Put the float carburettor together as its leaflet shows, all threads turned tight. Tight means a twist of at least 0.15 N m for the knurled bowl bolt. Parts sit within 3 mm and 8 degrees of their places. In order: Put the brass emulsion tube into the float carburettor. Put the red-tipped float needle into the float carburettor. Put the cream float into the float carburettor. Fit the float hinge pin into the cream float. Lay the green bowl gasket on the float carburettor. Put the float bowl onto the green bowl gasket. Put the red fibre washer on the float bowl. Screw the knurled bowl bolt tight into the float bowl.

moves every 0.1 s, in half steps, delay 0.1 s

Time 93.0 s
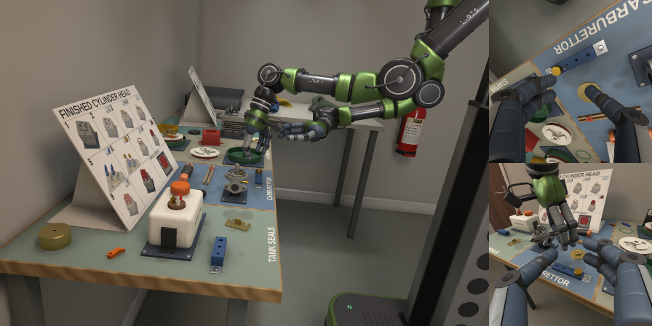C521 R541570519410515459458496590033t500474645i512525647m488524647e664528550 L516581502507597524443523421039t500529646i512472647m488473646e599512464

L479460464465448502500t500502500i500498500
L482464468471454504500
L486470475475462503500
L492480482484474503500
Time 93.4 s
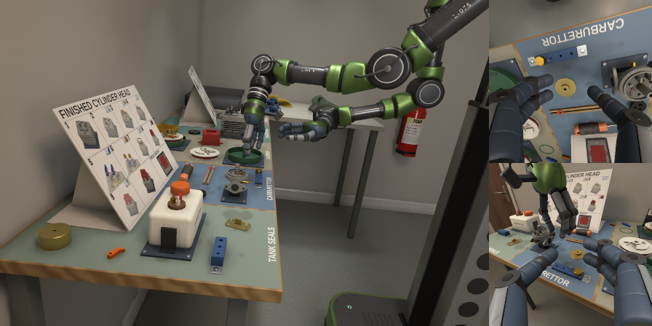C521 R542570519410515459458496590033t500474645i512525647m488524647e664528550 L512575496502600507467507406045t500532646i512469647m488469647e593507469

hold
L500494494
hold
hold
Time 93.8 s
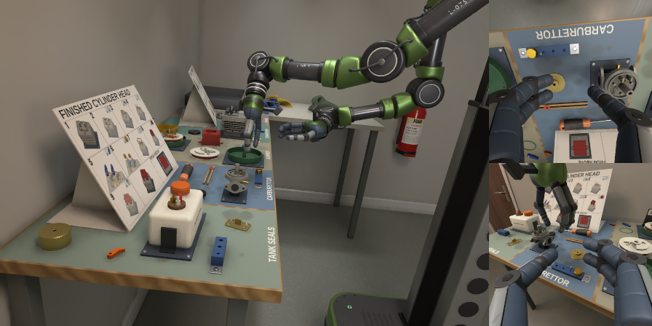C521 R542570519410515459458496590033t500474645i512525647m488524647e664528550 L511573494500600500478500402046t500532646i512469647m488469647e590504471

hold
Li500499500
Lt500507502i500493502m500494502
Lt500520503i500480503m500480503
Lt500533502i500471502m500471502
Lt500532499i500465498m500465498
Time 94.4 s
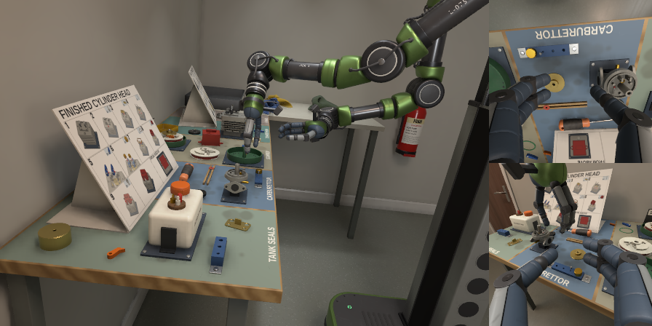C521 R542570519410515459458496590033t500474645i512525647m488524647e664528550 L511573494500600500478500402060t500539648i512462649m488462649e590504471

Lt500524497i500474497m500474497
Lt500513497
L503498499t500506498
hold
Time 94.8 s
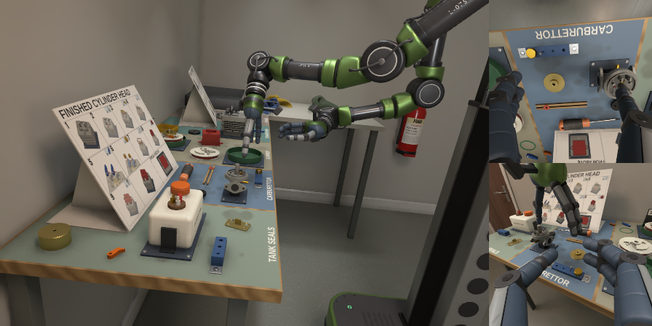C521 R542570519410515459458496590033t500474645i512525647m488524647e664528550 L511573494500600500478500402126t500573646i512427647m488427647e590504471

Lt500498500i500503500m500503500
L501498498t500494502i500505501m500505501
L500498496t500497500i500503500m500503500
L498498493t500496501i500502501m500502501
L497500490t500486503i500510503m500511503
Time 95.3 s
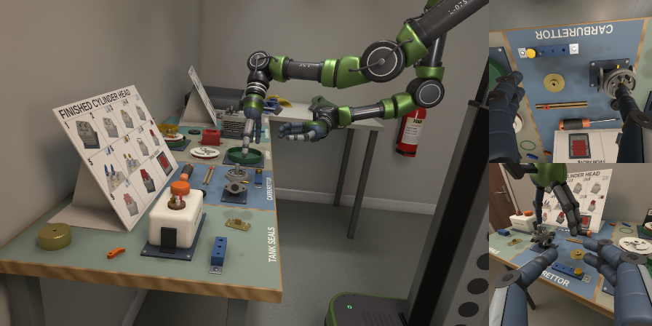C521 R542570519410515459458496590033t500474645i512525647m488524647e664528550 L511573494500600500478500402123t500571647i512430648m488430647e590504471

L495500490t500498499i500503499m500503499
L493500489t500500498i500500498
L493498489t500503497i500498497m500498497
L492498486t500499499i500502499m500502499
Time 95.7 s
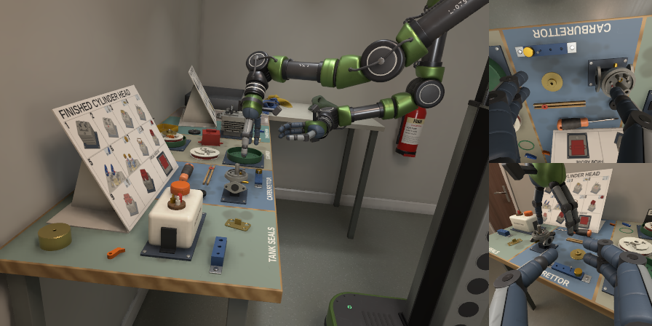C521 R542570519410515459458496590033t500474645i512525647m488524647e664528550 L510573492500600500478500402113t500565647i512435648m488435648e590503470

L494498487t500496500i500504500m500504500
L492500486t500496500i500505500m500505500
L494500487t500496500i500505500m500505500
L492500486t500496500i500505500m500505500
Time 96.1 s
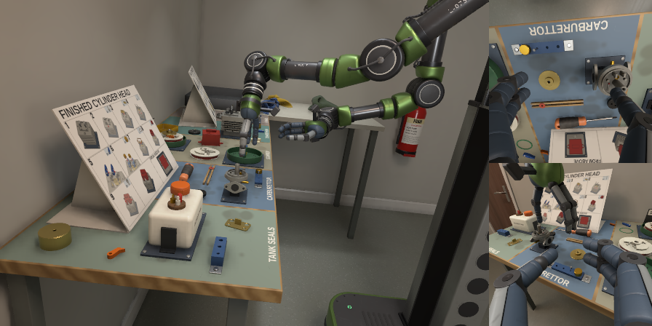C521 R542570519410515459458496590033t500474645i512525647m488524647e664528550 L508573491500600500478500402108t500563646i512437647m488438647e589503470

L494500487t500496500i500505500m500505500
L494498487t500496500i500505500m500505500
L493500489t500496500i500505500m500505500
L493498489t500496500i500505500m500505500
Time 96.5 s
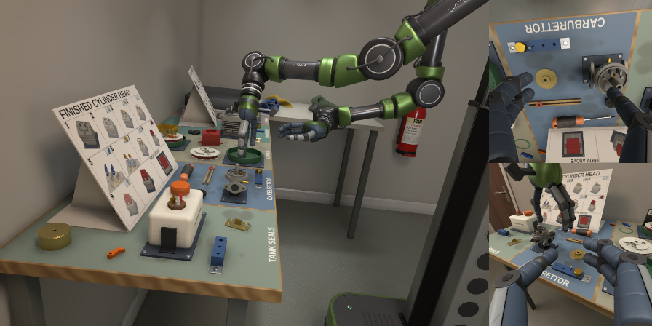C521 R542570519410515459458496590033t500474645i512525647m488524647e664528550 L507574489500600500478500402097t500558646i512443647m488444647e588502469

L493500489t500496500i500505500m500505500
L494498487t500496500i500505500m500505500
L492498486t500496500i500505500m500505500
L492498486t500496500i500505500m500505500
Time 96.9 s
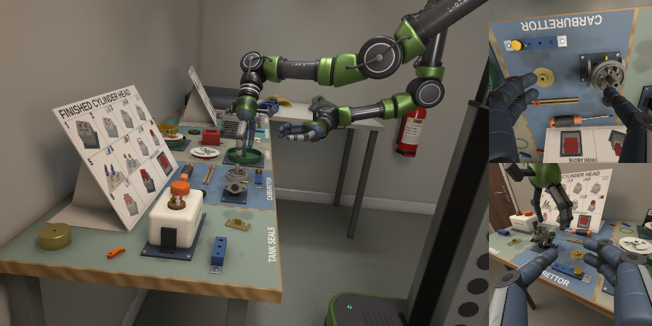C521 R542570519410515459458496590033t500474645i512525647m488524647e664528550 L506574487500600500478500402087t500553646i512449647m488450647e587501469

L492500486t500496500i500505500m500505500
L494500487t500496500i500505499m500505498
L494500487t500496500i500505497m500505497
L493498489t500493495i500506494m500506494
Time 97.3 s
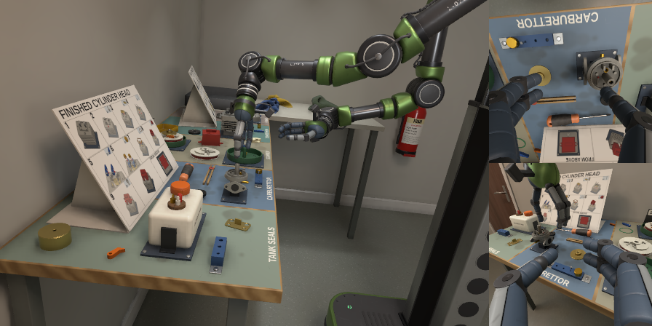C521 R542570519410515459458496590033t500474645i512525647m488524647e664528550 L504574485500600500478500402076t500549646i512455646m488456646e586501468

L493498489t500496497i500505493m500504494
L493498489t500494493i500504493m500504493
L494500487t500495493i500503494m500503494
L494500487t500495493i500504493m500504493
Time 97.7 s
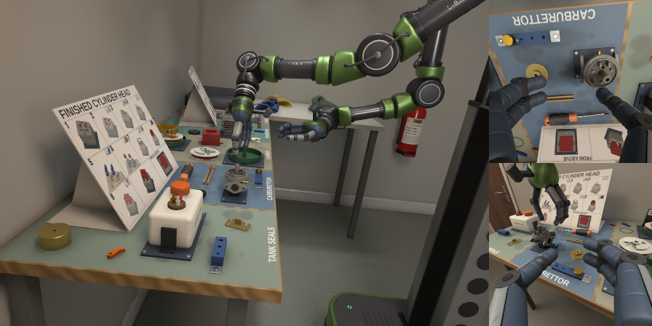C521 R542570519410515459458496590033t500474645i512525647m488524647e664528550 L503574484500600500478500402062t500542642i512463639m488463639e585500467

L492500486t500495493i500504495m500503495
R501500496 L492498486t500495494i500505496m500504496
R499502491 L492498486t500495495m500503498
R494504481 L494498487t500497499i500502499
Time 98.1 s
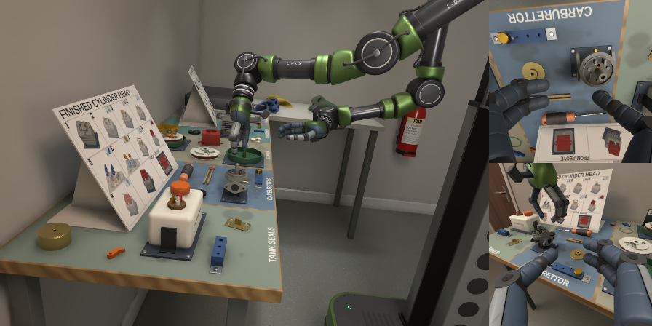C521 R542570519410515459458496590033t500474645i512525647m488524647e664528550 L501574482500600500478500402050t500535633i512468632m488468632e583499467

R487510465 L494500487t500490497i500507497m500507497
R482514451 L493500489t500497499i500506500m500505500
R478520438 L493500489t500497499i500505500m500505500
R475522431 L493498489t500495498i500502500m500502500
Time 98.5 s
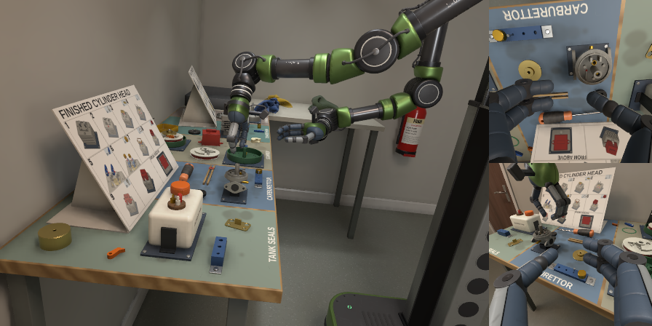C521 R540571516410515459458496590033t500474645i512525647m488524647e662528551 L500574480500600500478500402039t500528630i512472630m488472630e582498466

R472524427 L494500487t500487494i500507497m500507497
R472524426 L496500488t500495500i500505500m500505500
R472524426 L499504487t500498502
R472524426 L500506487t500499504i500503502m500503502
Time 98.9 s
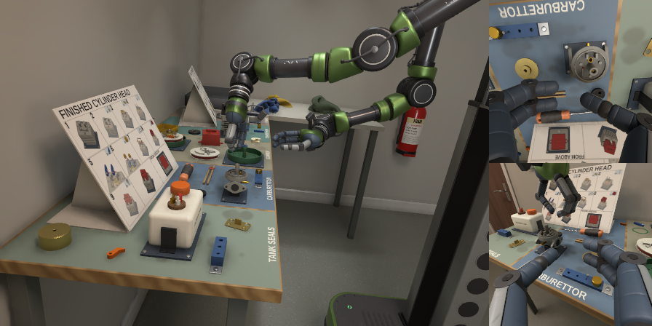C521 R535575505410515459458496591033t500474645i512525647m488524647e656528551 L499575479500600500478500402023t500519626i512479629m488479629e581497466

R472522426 L500508487i500504501m500504501
R472522427 L502508488t500497498i500503499m500502499
R474522428 L502508488t500490494i500508497m500508497
R476522433 L504508489t500495500i500505500m500505500
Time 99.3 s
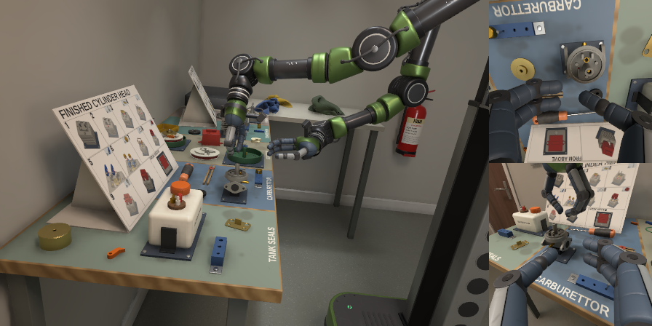C521 R531579493410515459458496591033t500474645i512525647m488524647e647528549 L498576477500600500478500402019t500518629i512483631m488482630e581497465

R481518444 L504510489
R486512458 L504510489t500499503i500502501m500503501
R493508474 L504514491t500498499i500502499m500502499
L503516493t500498500i500502500m500503500
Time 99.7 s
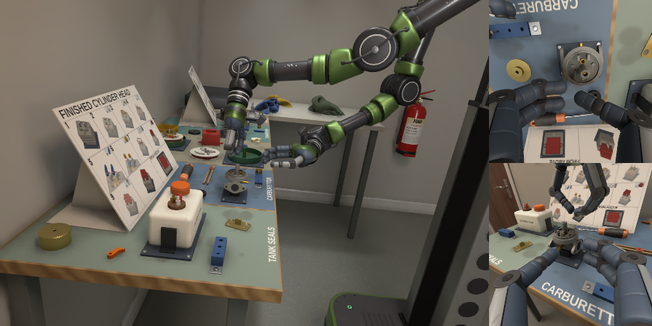C521 R527582484410515459458496591033t500474645i512525647m488524647e640527546 L498578475500600500478500402008t500513629i512488630m488487630e581497464

L502522494t500498499i500501500m500501500
L503524497t500496498i500503499m500503499
L503526497t500500501i500501500m500501500
L505526498t500497499i500503499m500503499
